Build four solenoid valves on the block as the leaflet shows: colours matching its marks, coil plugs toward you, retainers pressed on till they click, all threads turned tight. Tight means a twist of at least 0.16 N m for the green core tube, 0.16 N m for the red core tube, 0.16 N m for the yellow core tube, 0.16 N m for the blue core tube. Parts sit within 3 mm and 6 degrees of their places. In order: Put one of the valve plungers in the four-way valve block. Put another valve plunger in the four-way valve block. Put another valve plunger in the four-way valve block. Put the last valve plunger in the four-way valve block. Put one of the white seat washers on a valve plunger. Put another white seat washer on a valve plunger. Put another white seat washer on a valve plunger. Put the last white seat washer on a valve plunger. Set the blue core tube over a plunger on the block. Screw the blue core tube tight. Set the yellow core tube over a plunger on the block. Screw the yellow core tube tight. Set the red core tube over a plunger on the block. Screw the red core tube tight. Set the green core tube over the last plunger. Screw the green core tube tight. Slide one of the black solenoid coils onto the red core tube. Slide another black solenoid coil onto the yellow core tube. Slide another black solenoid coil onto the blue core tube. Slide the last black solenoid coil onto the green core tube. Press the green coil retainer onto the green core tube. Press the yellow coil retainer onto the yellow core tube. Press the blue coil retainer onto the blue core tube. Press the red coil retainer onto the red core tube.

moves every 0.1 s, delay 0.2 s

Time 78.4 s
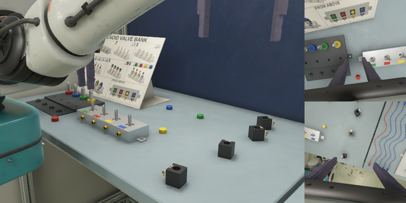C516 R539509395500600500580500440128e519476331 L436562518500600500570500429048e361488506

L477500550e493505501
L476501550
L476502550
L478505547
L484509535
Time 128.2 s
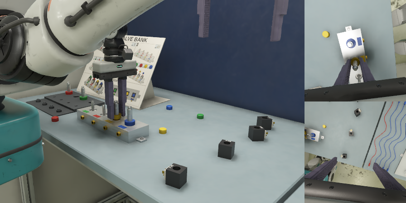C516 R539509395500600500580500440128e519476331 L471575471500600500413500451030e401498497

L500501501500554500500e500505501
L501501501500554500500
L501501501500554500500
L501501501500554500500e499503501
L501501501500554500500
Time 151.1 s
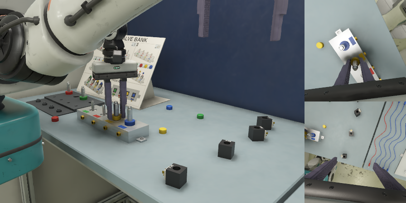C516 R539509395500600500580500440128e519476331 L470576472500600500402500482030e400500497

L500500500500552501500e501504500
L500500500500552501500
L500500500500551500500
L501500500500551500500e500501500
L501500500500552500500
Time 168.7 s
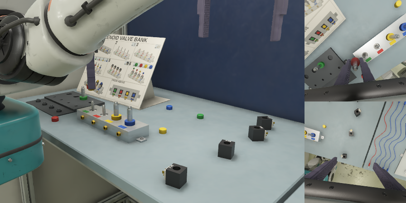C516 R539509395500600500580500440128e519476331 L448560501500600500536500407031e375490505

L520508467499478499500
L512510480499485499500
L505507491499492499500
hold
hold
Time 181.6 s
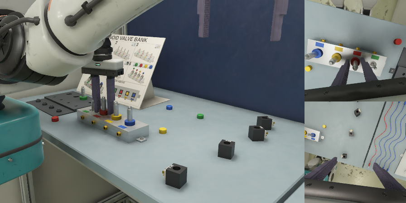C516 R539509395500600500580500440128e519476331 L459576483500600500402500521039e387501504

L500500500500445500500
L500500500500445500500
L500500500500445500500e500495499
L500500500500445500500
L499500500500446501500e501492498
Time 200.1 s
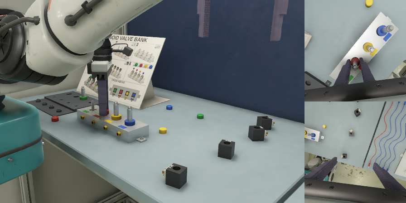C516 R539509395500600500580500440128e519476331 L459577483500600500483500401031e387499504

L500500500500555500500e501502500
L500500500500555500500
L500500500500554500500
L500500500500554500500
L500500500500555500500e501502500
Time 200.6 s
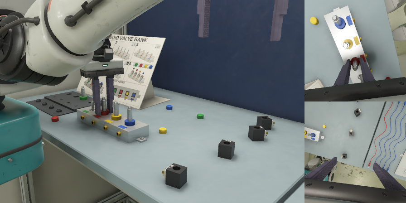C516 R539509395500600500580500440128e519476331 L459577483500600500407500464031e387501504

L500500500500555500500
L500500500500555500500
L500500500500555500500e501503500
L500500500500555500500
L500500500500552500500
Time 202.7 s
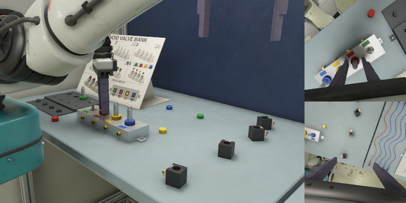C516 R539509395500600500580500440128e519476331 L459571483500600500470500595046e387501504

L495471512500492500500
L489482523500486500500
L483491534500481500500e478495506
L480497540500478500500e476497506
L479500543500477500500e475500506
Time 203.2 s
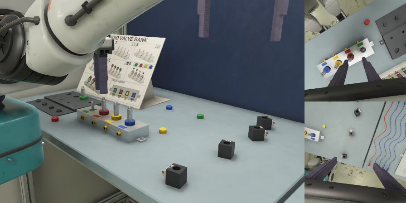C516 R539509395500600500580500440128e519476331 L455558492500600500452500588049e380496505

L479502544500478501500e477502505
L479502544500478501500
L479503543500477500500
L479504543501477500500
L478504544501477500500
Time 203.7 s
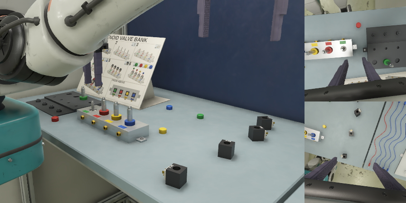C516 R539509395500600500580500440128e519476331 L443559516500600499420501560049e368497508

L479504544501477500500e488501501
L479505543500478500500e492501501
L479506543500478500500e495503501
L480508541501478501500
L486511530501482501500
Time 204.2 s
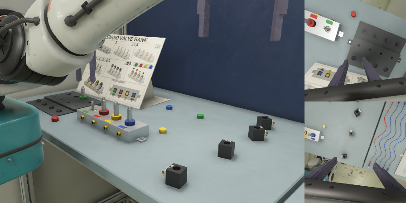C516 R539509395500600500580500440128e519476331 L431562539500600499402501520049e362499508

L492512517501488500500
L497508508
hold
hold
L500500499500500500500
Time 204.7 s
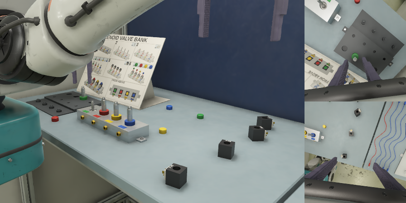C516 R539509395500600500580500440128e519476331 L426566549500600500400500501049e363501509

L500501500
L500507500
L501513500
L500519500
L500522500
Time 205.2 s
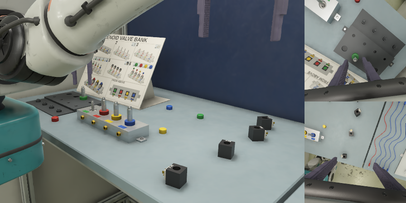C516 R539509395500600500580500440128e519476331 L426569549500600500400500501049e363503509

L500524500
L500523500
L500519500
L500513500e500502500
L500507500
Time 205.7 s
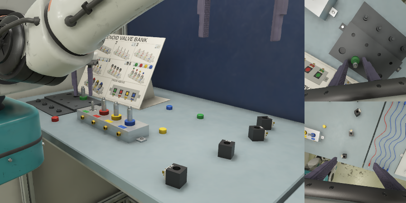C516 R539509395500600500580500440128e519476331 L426581548500600500400500501049e363508509

hold
hold
L500500500500500500460
L500500500500500500460
L500500500500500500460
L500500500500500500460
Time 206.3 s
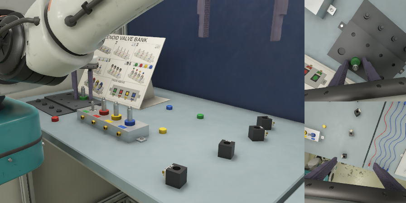C516 R539509395500600500580500440128e519476331 L427583548500600500400500501043e363508509

L500500500500500500490
L500500500500500500490
L500500500500500500490
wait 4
L500488500
L500476498500498500500
L505472488500490500500
L509475475500482500500
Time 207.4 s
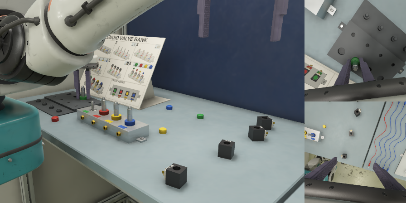C516 R539509395500600500580500440128e519476331 L427579548500600500400500501030e362506509

L514480463500475501500
L517484455500471500500e500486498
L519486450499471500500
L518487449499470500500
L519488450499470500500
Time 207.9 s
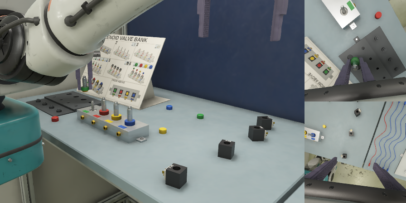C516 R539509395500600500580500440128e519476331 L433568531500600501408501461030e362499508

L519489450499470500500
L519491449499470500500e519488496
L519494451499471500500e520487495
L514501463499477500500
L508508477499484500500
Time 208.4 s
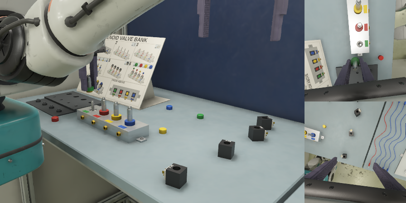C516 R539509395500600500580500440128e519476331 L444562503500600501443501418030e370493507

L504507490499491500500
hold
hold
hold
L500504501
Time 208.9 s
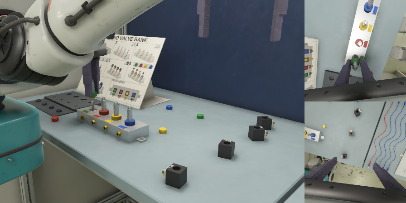C516 R539509395500600500580500440128e519476331 L447564495500600500461500408030e373494506

L500509501
L499513500
L500516500
L500517500
L500517500
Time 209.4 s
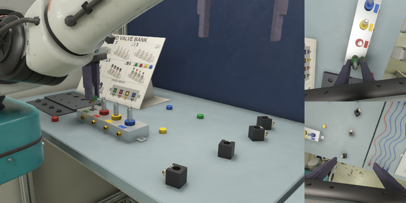C516 R539509395500600500580500440128e519476331 L447569495500600500461500408030e374496507

L500514500
L500509500
L500504500
L500501500
hold
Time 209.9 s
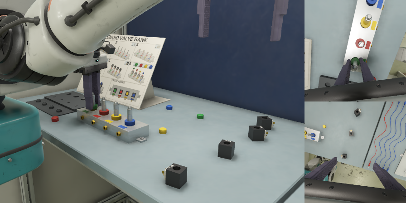C516 R539509395500600500580500440128e519476331 L447576495500600500461500408030e374499507

hold
L500501500500522499500e499499500
L500501500500543499500
L500501500500551500500
L500501500500551500500
L500501500500552500500e500501500
L500501500500552500500
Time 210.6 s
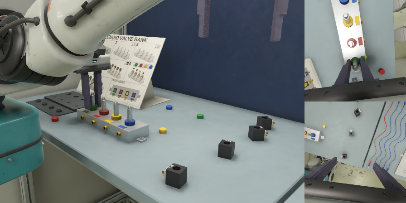C516 R539509395500600500580500440128e519476331 L447576495500600500415500447030e374501508

L500501500500552500500
L500501500500552500500
L500501500500552500500e501501500
L500501500500551500500
L500501500500551500500
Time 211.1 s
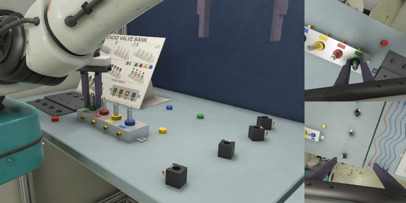C516 R539509395500600500580500440128e519476331 L447576495500600500409500540030e374502508

L500501500500552500500
L500501500500552500500e501502500
L500501500500548500500
L500501500500530500500
L500501500500511500500
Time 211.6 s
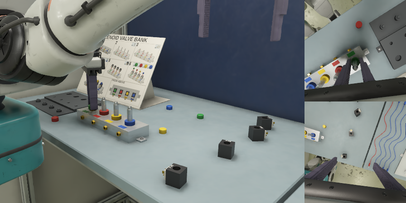C516 R539509395500600500580500440128e519476331 L447576495500600500481500598030e373504508

hold
hold
L500501500500499500510
L500501500500499500509
hold
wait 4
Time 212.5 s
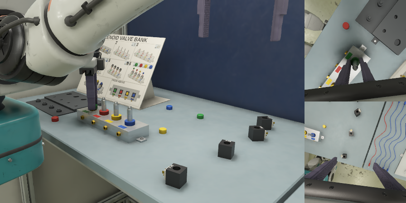C516 R539509395500600500580500440128e519476331 L447576495500600500499500600030e373504508

hold
L500500500500496500500
L500499500500478500500
L500499500500457500500e502495499
L500500500500448500500
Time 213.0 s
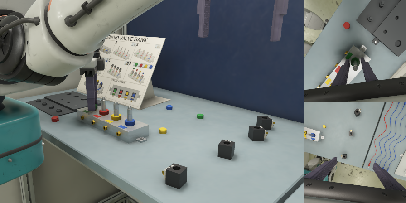C516 R539509395500600500580500440128e519476331 L447576495500600500485500599039e373504508

L500500500500446500500
L500500500500446500500e499497500
L500500501500446500500
L500500500500447500500
L500500500500447500500e502496499
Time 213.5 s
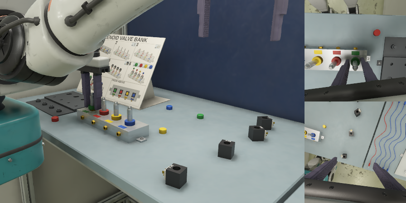C516 R539509395500600500580500440128e519476331 L447576495500600500409500541039e373502508

L500500500500446500500
L500500500500446500500
L500500500500446500500e501495499
L500500500500446500500
L500500500500446500500
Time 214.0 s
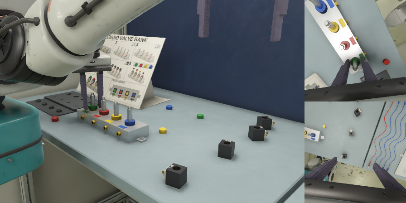C516 R539509395500600500580500440128e519476331 L447576495500600500417500444039e373500507

L500500500500446500500e501495499
L500500500500447500500
L500500500500447500500
L500500500500446500500e501495499
L500500500500446500500
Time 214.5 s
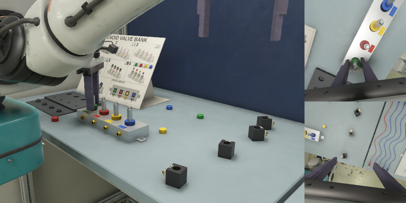C516 R539509395500600500580500440128e519476331 L447576495500600500503500400039e374499507

L500500500500446500500
L500500500500446500500e500495499
L500500500500447500500
L500500500500447500500e501492498
L500500500500446500500
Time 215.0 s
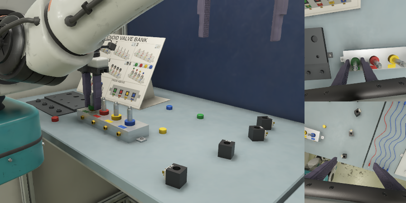C516 R539509395500600500580500440128e519476331 L447576495500600501587500450039e374496507

L500499500500446499500
L500500500500446499500e499495499
L500500500500446500500
L500500499500446500500e502493498
L500500500500450500500
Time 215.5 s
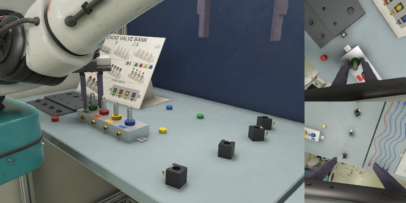C516 R539509395500600500580500440128e519476331 L447576495500600500588500548039e375493506

L500500500500469500500
hold
L500500500
L500500500500500499461
hold
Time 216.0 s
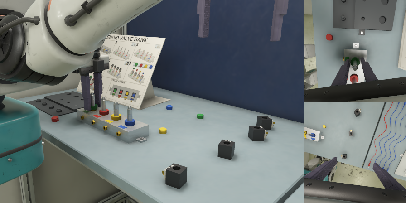C516 R539509395500600500580500440128e519476331 L447576495500600500556500583039e375491505

hold
hold
hold
hold
L500500500500504500500
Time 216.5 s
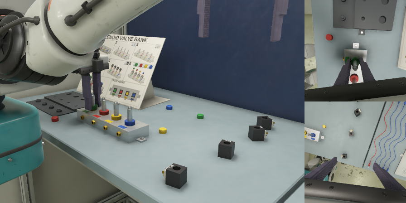C516 R539509395500600500580500440128e519476331 L447576495500600500556500583030e375491505

L500500500500523500500
L500500500500543501500e500504501
L500500500500552501500
L500500500500553500500e500504501
L500500500500554500500
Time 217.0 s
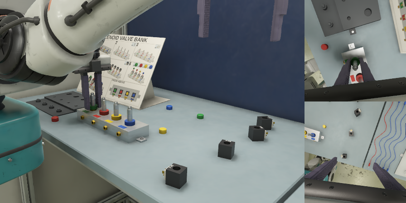C516 R539509395500600500580500440128e519476331 L447576495500600500590500543030e375493506

L500500500500554500500
L500500500500554500500e500505501
L500500500500554501500
L500500500500554501500
L500500500500554500500e500504501
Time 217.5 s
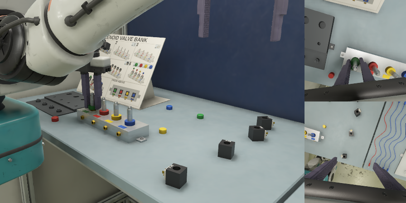C516 R539509395500600500580500440128e519476331 L447576495500600500584500446030e374496507

L500500500500554500500
L500500500500554500500
L500500500500554500500e501503500
L500500500500554500500
L500500500500553500500
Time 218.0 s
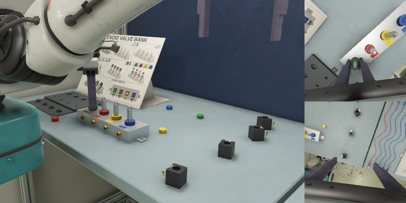C516 R539509395500600500580500440128e519476331 L447576495500600500498500400030e374498507

L500500500500553500500e499504501
L500500500500554500500
L500500500500554500500e501501500
L500500500500554500500
L500500500500554500500
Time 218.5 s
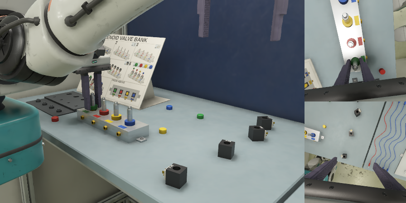C516 R539509395500600500580500440128e519476331 L447576495500600500414500448030e374500507

L500500500500554500500
L500500500500554500500e501501500
L500500500500554500500
L500500500500554500500
L500500500500554500500e501502500
